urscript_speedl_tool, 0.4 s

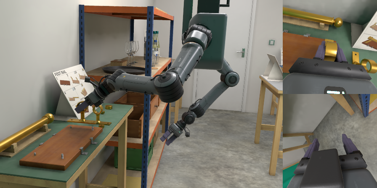R 176 709 1868, -68 72 -13, 46 55 70, 79. L -285 397 1447, -75 65 14, 18 0 98, 30. Base. Camera 1367, 1 21 98, 100 -3 0

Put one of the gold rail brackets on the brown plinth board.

speedl(in_tool([0.000, 0.000, 0.000, 0.00, 0.00, 0.00]), a=5) # right
rq_move(41) # right
speedl(in_tool([-0.008, -0.028, 0.006, 0.00, 0.00, 0.00]), a=5) # left
rq_move(207) # left
set_base([0.000, 0.000, 0.000])
